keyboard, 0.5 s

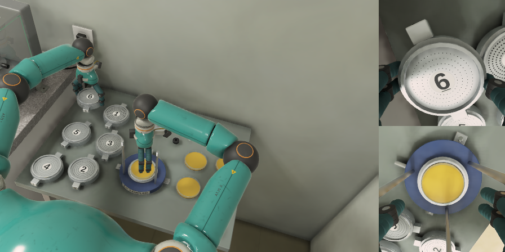R -48 882 646, -1 100 1, 17 2 -99, 96, tips 0 -57 146, 12 56 146, -12 56 147. L -287 931 951, 0 100 0, 87 0 -49, 96, tips 0 58 146, 12 -55 147, -12 -55 147. Base. Camera 999, 9 74 67, 99 -12 0

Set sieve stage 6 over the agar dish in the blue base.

R> d8 r114 w1 e1 L> d54 r54 s71 q18 x15
